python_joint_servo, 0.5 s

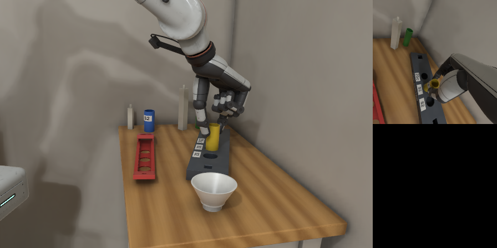R joints -28 16 105 21 31 -51, 577 357 82, -1 0 -100, 65 76 -1, 13, tips 21 42 176, 22 90 177, 9 63 89, -14 60 80, -31 60 72. Torso joints 406. Camera 597 -385 313, -11 95 -29, 99 13 4
arm.servo_j([-0.496, 0.286, 1.835, 0.364, 0.535, -0.884])
arm.gripper.move(0.013)
arm.move_thumb(0.021, 0.042, 0.176)
arm.move_index(0.022, 0.090, 0.177)
arm.move_middle(0.009, 0.063, 0.089)
arm.move_ring(-0.014, 0.060, 0.080)
arm.move_little(-0.031, 0.060, 0.072)
torso.move(0.406)

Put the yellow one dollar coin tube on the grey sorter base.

arm.servo_j([-0.498, 0.282, 1.837, 0.362, 0.535, -0.881])
arm.gripper.move(0.018)
arm.move_thumb(0.022, 0.039, 0.176)
arm.move_index(0.022, 0.093, 0.178)
arm.move_ring(-0.015, 0.061, 0.080)
arm.move_little(-0.031, 0.059, 0.073)
